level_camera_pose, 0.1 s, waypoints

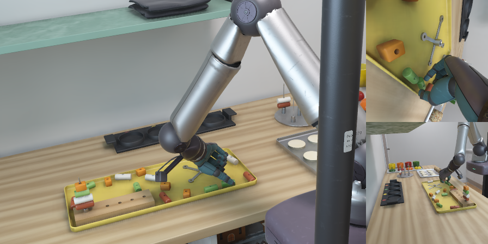R 61 654 1051, 73 68 -8, -14 26 95, 11, tips 15 28 125, 15 65 126, 7 43 74, -9 40 66, -21 39 59. Base. Camera 1498, -4 41 91, 100 9 0
R515664513573568492486526595011t500500500i500500500m500500500r500500500l500500500 B500500500

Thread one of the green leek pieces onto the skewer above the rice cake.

R515664513573568493486526596003t500506500i500495500m500500499
